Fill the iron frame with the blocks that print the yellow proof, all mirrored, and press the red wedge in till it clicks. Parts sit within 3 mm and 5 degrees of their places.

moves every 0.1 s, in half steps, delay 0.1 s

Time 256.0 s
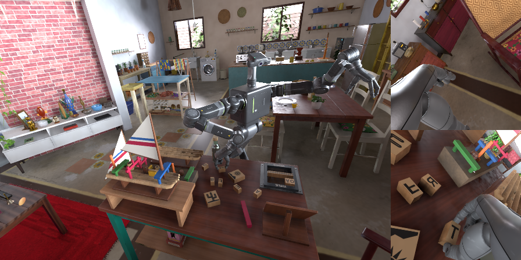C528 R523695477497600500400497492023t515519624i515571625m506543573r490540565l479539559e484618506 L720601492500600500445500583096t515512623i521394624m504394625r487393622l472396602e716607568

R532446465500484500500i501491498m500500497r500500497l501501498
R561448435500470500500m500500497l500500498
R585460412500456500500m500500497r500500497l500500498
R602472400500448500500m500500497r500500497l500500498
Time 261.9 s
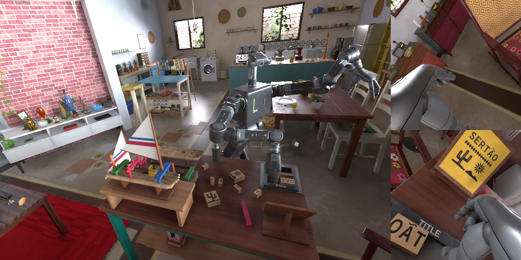C528 R588686434499600498467498406035t515512624i515581626m506544572r490540563l478540557e519631476 L720601492500600500445500583096t515512623i521394624m504394625r487393622l472396602e716607569

R343490496500486500500r500500502
R345494509500486500500r500500502l500500501
R347496521500486500500
R351498537500486500500
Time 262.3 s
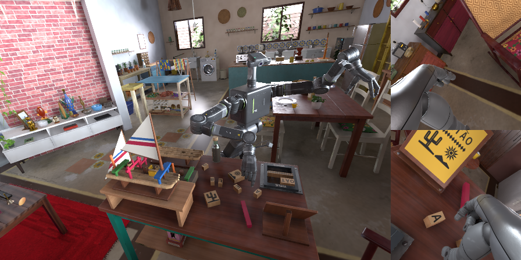C528 R553684433499600498477498403034t515513624i515581626m506543574r490540566l478540558e493623494 L720601492500600500445500583096t515512623i521394624m504394625r487393622l472396602e716607568

R352500553500488500500l501500501e420448638
R357504566498488499500e437450643
R362508571498488499500e456452639
R382512568500488500500l500499500e471452622
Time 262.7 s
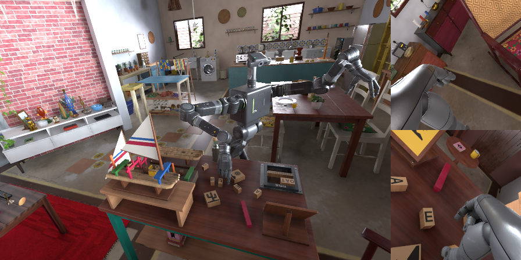C528 R524685444500600497486497401034t515513624i515581626m506544574r490540566l479540559e477613521 L720601492500600500445500583096t515512623i521394624m504394625r487393622l472396602e716607568

R403516559500490500500
R438518540
R468520522500498500500
R491512507
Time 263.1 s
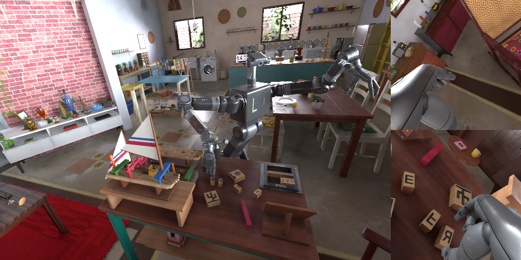C528 R507688454500600497492497400034t515513624i515581626m506544574r490540566l479539559e473605540 L719601493500600500445500583096t515512623i521394624m504394625r487393622l472396602e716607569

hold
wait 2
R504498501
hold
R503502499500498500500
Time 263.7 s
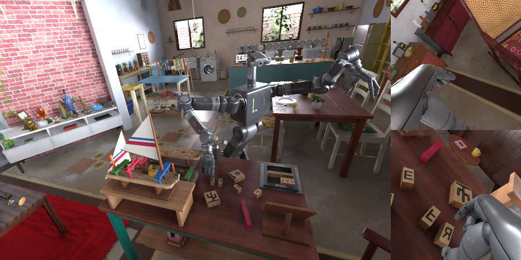C528 R506690454500600497492497400034t515513624i515581626m506544574r490540566l479539559e473605541 L720601493500600500445500583096t515512623i521394624m504394625r487393622l472396602e716607569

R503510497
R503518497
R503522497
R500520500
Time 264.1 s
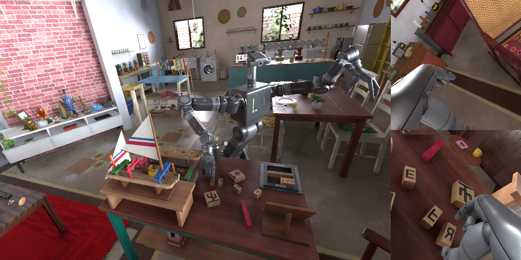C528 R506692454500600497493497400034t515513624i515581626m506544574r490540566l479539559e473606540 L720601493500600500445500583096t515512623i521394624m504394625r487393622l472396602e716607569

R502512501
R502506501
R502500501
hold
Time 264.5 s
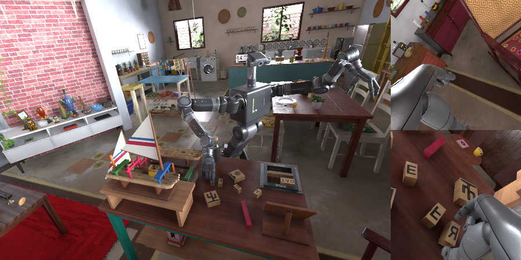C528 R506695454500600497493497400034t515513624i515581626m506544574r490540566l479539559e473608538 L720601493500600500445500583096t515512623i521394624m504394625r487393622l472396602e716607569

hold
R501498503t500506501i500495500
R501498503501500503500t500511501i500489500
Rt500504500i500496500r500500499
R501496503t501509499i501492499m500500497r500500497l500501498
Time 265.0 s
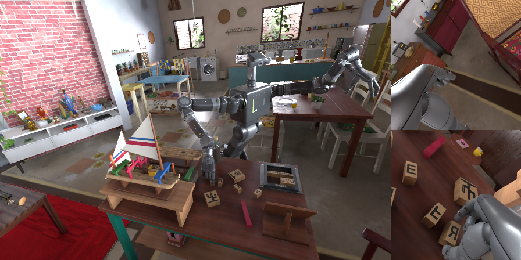C528 R506695454500600497493497400028t515517625i515576626m506544574r490540566l479539559e473608538 L720601493500600500445500583096t515512623i521394624m504394625r487393622l472396602e716607569

Rt500502499i500497499m500500501r500500499l501500500
Rt500507499i500492499m500500499
R502486501t501509498i501490498m500500497r500500497l500501498
R504474500m500500497r500500497l501500497
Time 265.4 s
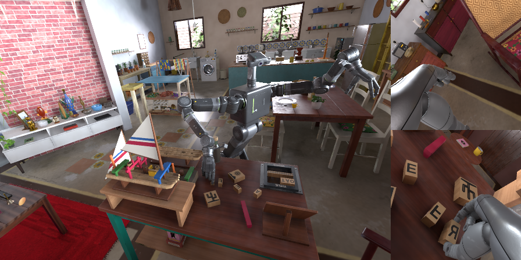C528 R506695454499600498493498400023t515520624i515573625m506543573r490540565l479539559e473608538 L720601493500600500445500583096t515512623i521394624m504394625r487393622l472396602e716607569

R515452493m500500497
R535440481500502500500m500500497r500500497l501501498
R573444459500506500500t500509499l500500498
R611460439500510500500m500500497r500500497l500500498
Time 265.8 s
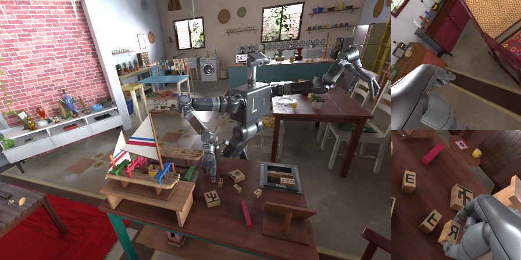C528 R508688452499600498492498400022t515521624i516572625m507544569r490540562l479539556e473605538 L719601493500600500445500583096t515512623i521394624m504394625r487393622l472396602e716607569

R638474430500514500500m500500497r500501497l500500498
R645480433500514500500
R652486449500514500500m500500497l500501498
R652490466499514502500m500501498r499501498
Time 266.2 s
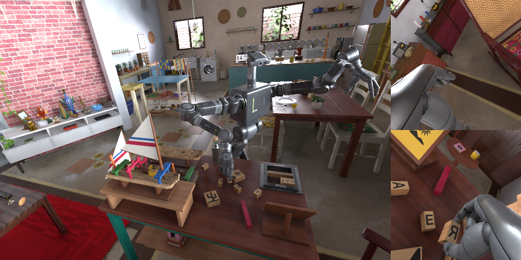C528 R533682440500600498484498401022t515521624i516572625m507544566r490541558l479540553e479614516 L719601492500600500445500583096t515512623i521394624m504394625r487393622l472396602e716607568

R656494484497514501500
R656496500498514499500
R655500514500514500500m500501499r500502499l500501499e619542395
R653504526500512500500e632536407
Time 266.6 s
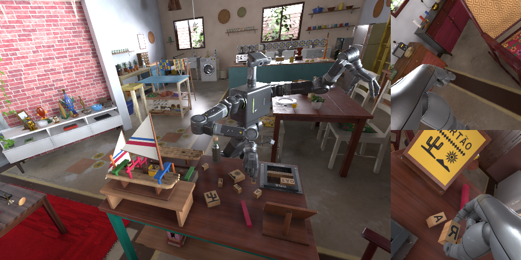C528 R563681435499600498475497403022t515521624i516572625m507545564r490541557l479541552e497625491 L720601492500600500445500583096t515512623i521394624m504394625r487393622l472396602e716607569

R638508531499510502500e627530424
R614514533500510500500
R574516524
R539516515
